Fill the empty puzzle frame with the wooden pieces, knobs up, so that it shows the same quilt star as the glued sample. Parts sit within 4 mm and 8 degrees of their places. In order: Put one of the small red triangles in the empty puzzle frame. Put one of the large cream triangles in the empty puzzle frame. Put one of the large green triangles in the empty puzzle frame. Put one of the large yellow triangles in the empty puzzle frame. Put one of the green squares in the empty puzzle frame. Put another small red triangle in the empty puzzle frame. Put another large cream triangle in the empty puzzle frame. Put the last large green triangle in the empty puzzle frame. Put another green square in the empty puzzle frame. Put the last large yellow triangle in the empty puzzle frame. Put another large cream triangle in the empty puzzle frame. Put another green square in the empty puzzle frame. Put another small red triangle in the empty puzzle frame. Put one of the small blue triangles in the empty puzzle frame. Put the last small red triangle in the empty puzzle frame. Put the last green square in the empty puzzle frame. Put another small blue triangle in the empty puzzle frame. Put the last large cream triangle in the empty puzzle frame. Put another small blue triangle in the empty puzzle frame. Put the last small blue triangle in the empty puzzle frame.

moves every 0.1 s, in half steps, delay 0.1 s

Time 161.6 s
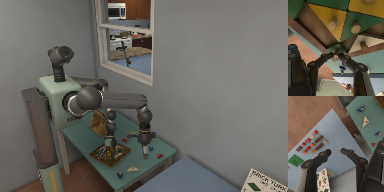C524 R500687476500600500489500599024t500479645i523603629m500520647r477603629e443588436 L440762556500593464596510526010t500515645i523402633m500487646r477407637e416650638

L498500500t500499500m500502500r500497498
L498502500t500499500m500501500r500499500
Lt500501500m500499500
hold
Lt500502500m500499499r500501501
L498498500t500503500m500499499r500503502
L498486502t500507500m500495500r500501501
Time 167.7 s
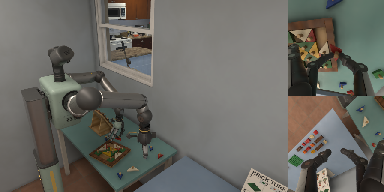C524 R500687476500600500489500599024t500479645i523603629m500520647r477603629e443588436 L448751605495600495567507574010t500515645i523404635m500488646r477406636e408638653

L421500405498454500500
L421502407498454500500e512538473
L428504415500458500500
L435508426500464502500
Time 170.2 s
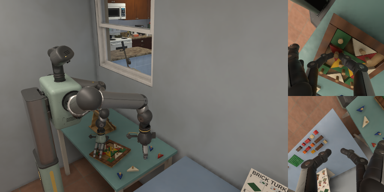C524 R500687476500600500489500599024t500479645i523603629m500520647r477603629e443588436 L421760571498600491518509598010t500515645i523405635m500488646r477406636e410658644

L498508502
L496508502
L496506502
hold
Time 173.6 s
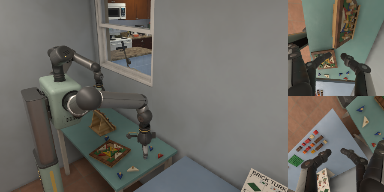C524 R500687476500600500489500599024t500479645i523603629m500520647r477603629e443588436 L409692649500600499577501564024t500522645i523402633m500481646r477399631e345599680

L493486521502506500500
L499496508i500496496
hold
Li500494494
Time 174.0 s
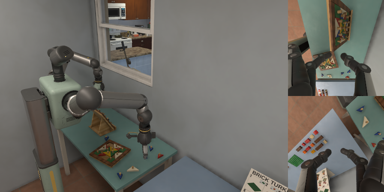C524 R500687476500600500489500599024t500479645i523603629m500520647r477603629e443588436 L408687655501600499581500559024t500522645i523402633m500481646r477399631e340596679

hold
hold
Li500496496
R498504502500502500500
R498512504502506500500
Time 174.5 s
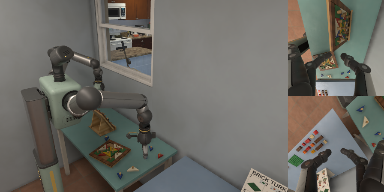C524 R500687476500600500489500599024t500479645i523603629m500520647r477603629e443588436 L408687655500600500581500559024t500522645i523401632m500481646r477399631e340596679

R496520506506510502500
R495530508510514503500e509536485
R495538514512518505500e515552479 Li500496496
R496548522513520507500e521560481
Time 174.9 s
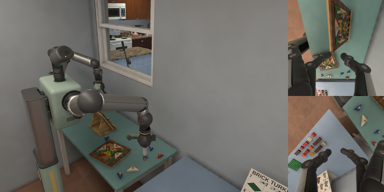C524 R500692478499600504497495600024t500479645i523603629m500520647r477603629e445592434 L408688655500600500581500559024t500522645i523402633m500481646r477399631e340596679

R496556530513520507500e525566484
R493562541515522509500e529572490
R492566555515524511500e534580492 Li500496496
R490570565513522513500e542588501
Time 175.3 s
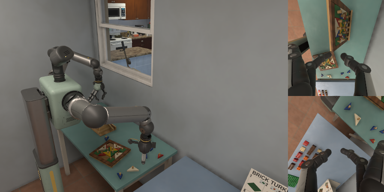C524 R499704484494599516513485598024t500479645i523603629m500520647r477603629e450606430 L408687655500600500581500559024t500522645i523402633m500481646r477399631e340596679

R487572577511520515500e549588511
R486568587509520515500e554582524
R485564597507518516500e559578536 Li500496496
R483560601505514514500e559574546 Li500494494
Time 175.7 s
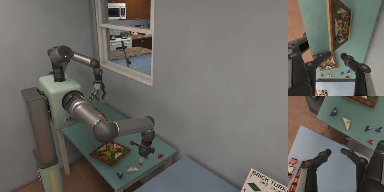C524 R498718499487596525529480594024t500479645i523603629m500520647r477603629e460625433 L408687655501600500581500559024t500522645i523402633m500481646r477399631e340596679

R479554604501510512500e564568558
R479546606497508510500e567556572
R485536603494506506500e566540580 Li500496496
R485530597490504505500e562528586
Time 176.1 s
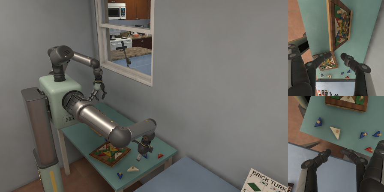C524 R494732524478593528541483590024t500479645i523603629m500520647r477603629e474639445 L408687655500600500581500559024t500522645i523401632m500481646r477399631e340596679

R488524589488502501500e556516588
R494518581488502495500e553504593
R497512570485502493500e547492593
R504506560485502489500e540484591 Li500496496
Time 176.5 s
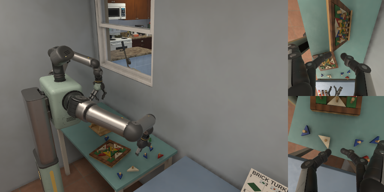C524 R492738542476595521543491590024t500479645i523603629m500520647r477603629e486643464 L408687655500600500581500559024t500522645i523401633m500481646r477399631e340596679

R509502549485502487500e532482586
R515498543487502485500e525476578
R518494535489500483500e519472569
R520492527489500485500e515472565 Li500496496
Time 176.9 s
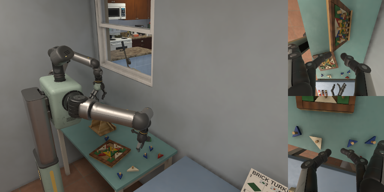C524 R494740556486599509545498589024t500479645i523603629m500520647r477603629e494639483 L408688655500600500581500559024t500522645i523402633m500481646r477399631e340596679

R519492521491502487500e510476553
R519490515493502486500e507478544
R515490509493500488500e505478538
R508494505495500492500 Li500496496
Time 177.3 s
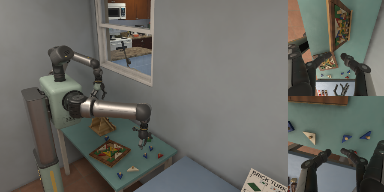C524 R499738561496600502545500589024t500479645i523603629m500520647r477603629e496633494 L408688655500600500581500559024t500522645i523402633m500481646r477399631e340596679

R504496504
Li500494494
L498498498
hold
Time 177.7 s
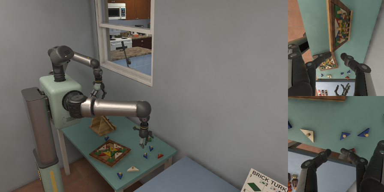C524 R501737562500600500545500589024t500479645i523603629m500520647r477603629e496631497 L408688655501600500581500559024t500522645i523402633m500481646r477399631e340596679

Li500496496
R498504502
R501518510504500498500
R504542524506500496500
R507576538510502495500
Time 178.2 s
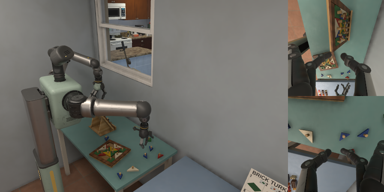C524 R501738563500600500545500589024t500479645i523603629m500520647r477603629e496632498 L408687655501600500581500559024t500522645i523401633m500481646r477399631e340596679

R507588542510502495500e497550542 Li500496496
R504566526506500496500
R501534510
R498514500
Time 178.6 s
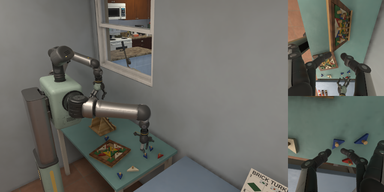C524 R503755571503600506546493589024t500478645i523603629m500520647r477603629e496642505 L408688656500600500581500559024t500522645i523402633m500481646r477399631e340596679

Li500496496
hold
hold
hold
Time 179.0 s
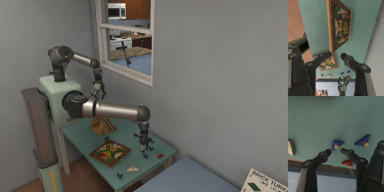C524 R503757571504600506546493589024t500478645i523603629m500520647r477603629e496643506 L407687655501600500581500559024t500522645i523402633m500481646r477399631e340596679

Li500496496
Li500494494
hold
hold
R500510500 Li500496496
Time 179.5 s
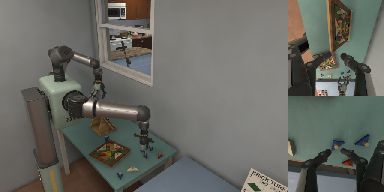C524 R503757571504600507546493589024t500478645i523603629m500520647r477603629e496643506 L408687655501600500581500559024t500522645i523401632m500481646r477399631e340596679

R502522502
R502528502502500500500
R500526502
R498518500
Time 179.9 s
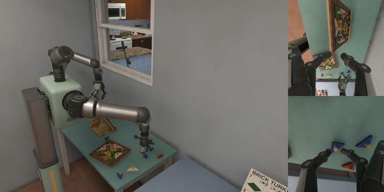C524 R504762572504600507546492588024t500478645i523603629m500520647r477603629e495646507 L408688656501600500581500559024t500522645i523401633m500481646r477399631e340596679

R498510500 Li500496496
hold
R498500498
hold
Li500496496
Rt500501500m500498500
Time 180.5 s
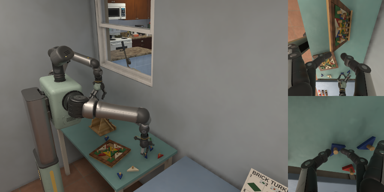C524 R503765572504600507546492588024t500479645i523603629m500520647r477603629e495648508 L408687655501600500581500559024t500522645i523402633m500481646r477399631e340596679

R500498498t500504500m500495500
Rm500495500
Rt500504500m500495500 Li500496496
Rt500504500m500495500
Rt500504500m500495500 Li500494494
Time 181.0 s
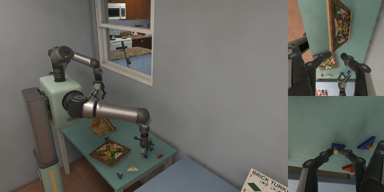C524 R504765572504600507546492588016t500482645i523603629m500515647r477603629e495648508 L408687656501600500581500559024t500522645i523402633m500481646r477399631e340596679

Rt500504501m500495500
Rt500501500m500498499
Rt500501499i500498501m500496498r500498501 Li500496496
Rt500503499i500497503m500494498r500497503
Ri500497503r500497503
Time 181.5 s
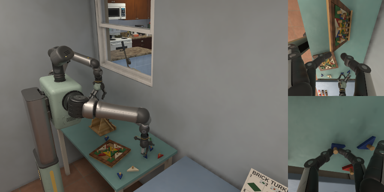C524 R504765572504600507546492588011t500484645i523603629m500512647r477603629e495647508 L408687655501600500581500559024t500522645i523401632m500481646r477399631e340596679

Rt500504499i500495504r500495504
Ri500497502r500497502
R498496498 Li500496496
R498486498
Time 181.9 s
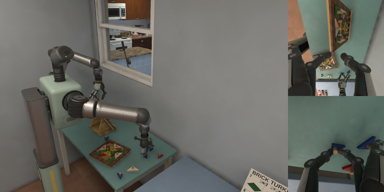C524 R504765572504600507546492588010t500484645i523597634m500512647r477597634e495647508 L408687655501600500581500559024t500522645i523402633m500481646r477399631e340596679

R496470500
R482446505
R463430513500498500500e506460500 Li500496496
R432442527500496500500e503468518
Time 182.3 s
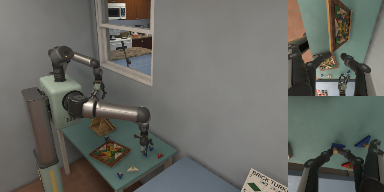C524 R502758572504600507546492588010t500484645i523593637m500512647r477593637e496644506 L408688655500600500581500559024t500522645i523402633m500481646r477399631e340596679

R402468537500494500500
R387488542500494500500
R379496544500494500500 Li500496496
R379500544500492500500e485514579
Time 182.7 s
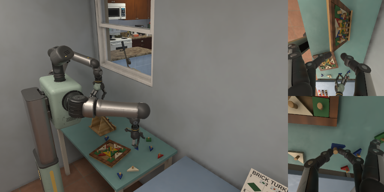C524 R483750580504600508542491590010t500484645i523593637m500512647r477593637e496641512 L407687655501600500581500559024t500522645i523402633m500481646r477399631e340596679

R379500544500492502500e478516588
R377500545500492502500e470520592
R379502543500492500500 Li500496496
R392506538500494500500
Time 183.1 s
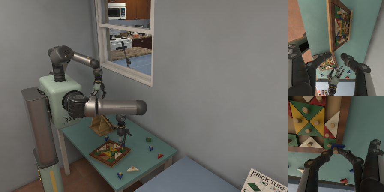C524 R456750590503600508537492592010t500484645i523593637m500512647r477593637e491645531 L408688656500600500581500559024t500522645i523402633m500481646r477399631e340596679

R412510530500496502500
R441510520502496500500
R472506508
R490502501 Li500496496
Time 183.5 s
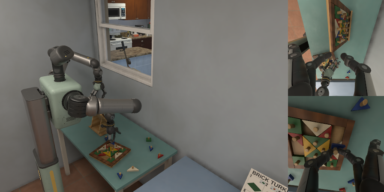C524 R437752597503600508534492594010t500484645i523593637m500512647r477593637e483651545 L407688656501600499581500559024t500522645i523403634m500481646r477399631e340596679

hold
hold
hold
R500498498 Li500496497
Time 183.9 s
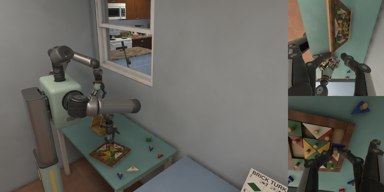C524 R436753597503600508533491594010t500484645i523593637m500512647r477593637e482651547 L408688656501600500581500559024t500522645i523403634m500481646r477399631e340596679

hold
hold
Li500496496
hold
Li500496497
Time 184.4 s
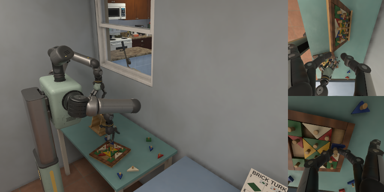C524 R436753598503600508533491594010t500484645i523593637m500512647r477593637e482651546 L407688656501600499581500559024t500522645i523400632m500481646r477399631e340596679

Li500498498
R502498496 Li500496496
Li500498498
R500498498
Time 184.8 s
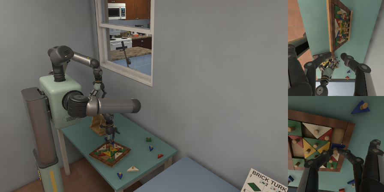C524 R436753597503600508533491594010t500484645i523593637m500512647r477593637e483651546 L407688656501600499581500559024t500522645i523399630m500481646r477399631e340596679

hold
hold
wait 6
R500510494498498500500
R501520492e494504506
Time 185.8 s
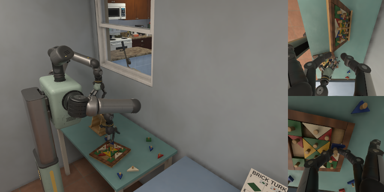C524 R436753597503600508533492594010t500484645i523593637m500512647r477593637e483651546 L407688656501600499581500559024t500522645i523397629m500481646r477399631e340596679

R499524492498498498500e496508504
R500520496e494514502
R500514496e496510500
R500506496
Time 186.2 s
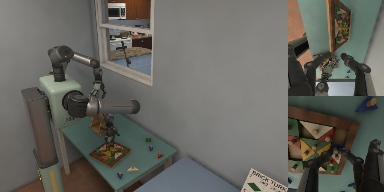C524 R436758597504600506532493595010t500484645i523593637m500512647r477593637e481653547 L407688656501600499581500559024t500522645i523397629m500481646r477399631e340596679

R500504498
R500506498
R500508498
R500508496
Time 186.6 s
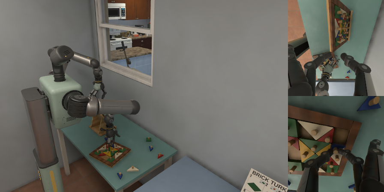C524 R436760596504600506532493595010t500484645i523593637m500512647r477593637e481654547 L407688656501600499581500559024t500522645i523397629m500481646r477399631e340596679

R500508496
R500506496
R500504496
hold
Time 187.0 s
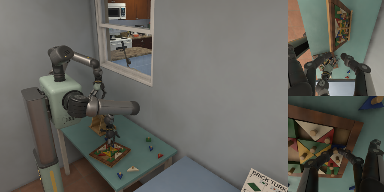C524 R436761596503600506532493594010t500484645i523593637m500512647r477593637e481656547 L407688656501600499581500559024t500522645i523397629m500481646r477399631e340596679

hold
hold
R500500498t500502499i500503498m500498499r500503498
Rt500499500i500501500m500499500r500501500
R500500496m500501500
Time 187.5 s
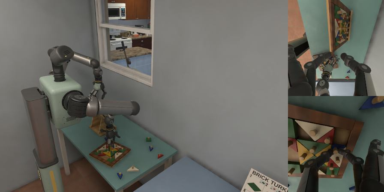C524 R436762596503600506532493594010t500484645i523593637m500512647r477593637e481656547 L407688656501600499581500559024t500522645i523397629m500481646r477399631e340596679

Rt500499500
Rt500499500i500499501m500501500r500499501
R500496498t500498500i500497502m500502500r500497502
R500486498t500495500i500499501m500505500r500499501
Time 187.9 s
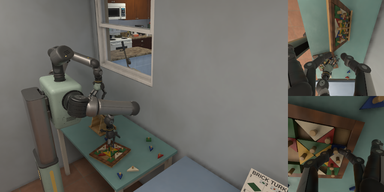C524 R436762596503600506532493594012t500483645i523593637m500513647r477593637e481656547 L407688656501600499581500559024t500522645i523397629m500481646r477399631e340596679

R504474498t500494500i500505496m500507500r500505496
R520464493500498500500t500496500i500509493r500509493
R541458487500494502500t500499500i500506495r500506495
R573470479500490502500
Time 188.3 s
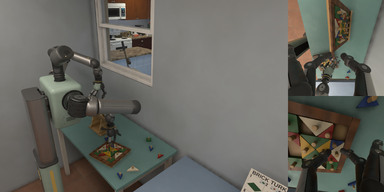C524 R438757596504600506531493595023t500478645i523596635m500519647r477596635e483653545 L407688656501600499581500559024t500522645i523397629m500481646r477399631e340596679

R600488471500486500500i500504496m500500499r500504496e538466435
R612498468500486500500e533470432
R620498468500484500500i500503497r500503497e529472430
R620500466500484500500e523476432
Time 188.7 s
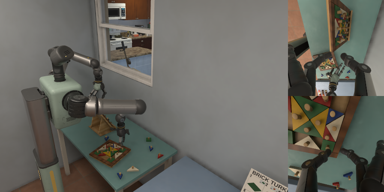C524 R462753590502600507521493598023t500478645i523601630m500520647r477601630e491645531 L408688656501600499581500559024t500522645i523397629m500481646r477399631e340596679

R618500466500484500500e518480439
R622498465500484500500e513482451
R620498468500484500500e509482459
R620498468500484500500e506488470
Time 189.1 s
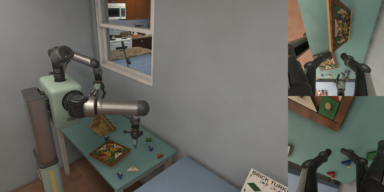C524 R488753583501600507508493599023t500479645i523602629m500520646r477602629e495640518 L407688656501600500581500559024t500522645i523397629m500481646r477399631e340596679

R618498466500484500500e503490482
R620498468500484500500
R616500468500484498500
R600510473500486498500
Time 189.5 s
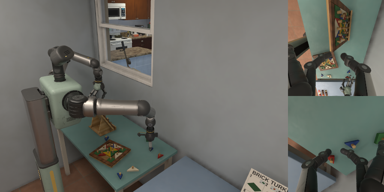C524 R515753576499600508496492600023t500479645i523602629m500520646r477602629e496638513 L408687655501600500581500559024t500522645i523397629m500481646r477399631e340596679

R583516478500490500500
R553520484500494498500
R523518490500496498500e495528514
R506510496
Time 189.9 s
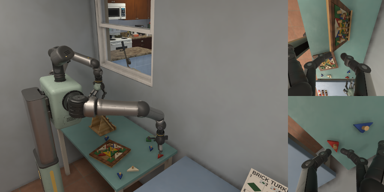C524 R530757572499600508489492599023t500479645i523602629m500520646r477602629e495641516 L408688656500600500581500559024t500522645i523397629m500481646r477399631e340596679

hold
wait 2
R500498498
hold
hold
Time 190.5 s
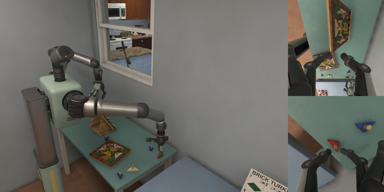C524 R531759572499600508489492599023t500479645i523602629m500520646r477602629e495643516 L408687655501600500581500559024t500522645i523397629m500481646r477399631e340596679

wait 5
R496498500
hold
hold
hold
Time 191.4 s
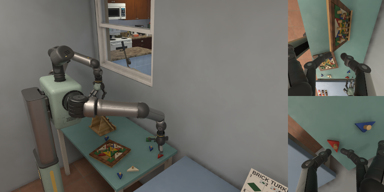C524 R531759572499600508489492599023t500479645i523602629m500520646r477602629e495643516 L408687655501600500581500559024t500522645i523397629m500481646r477399631e340596679

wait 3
R498508500
R498518500
R498524500
R498524500
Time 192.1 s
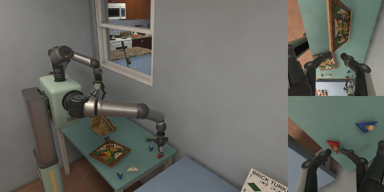C524 R531761572499600508489492599023t500479645i523602629m500520646r477602629e494645517 L408687655501600500581500559024t500522645i523397629m500481646r477399631e340596679

R498516500
R498508498
R498502498
hold
